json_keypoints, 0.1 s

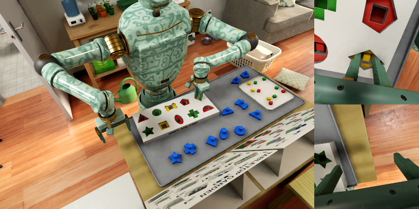R 439 -399 122, 0 0 -100, 1 -100 0, 110. L 381 88 43, 0 -1 -100, -100 8 0, 26. Base. Camera 959 -399 789, -63 26 -73, 46 88 -9
{"right": {"points": [439.5, -398.8, 241.6, 438.7, -334.1, 121.4, 440.2, -464.1, 121.8]}, "left": {"points": [381.3, 89.3, 163.1, 358.1, 90.4, 43.2, 403.6, 86.5, 43.1]}, "base": [0.0, 0.0, 0.000]}

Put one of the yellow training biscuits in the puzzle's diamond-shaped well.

{"right": {"points": [439.5, -398.6, 241.6, 438.7, -334.0, 121.4, 440.2, -463.9, 121.8]}, "left": {"points": [380.8, 89.7, 162.7, 359.2, 90.6, 42.8, 401.7, 87.0, 42.6]}}
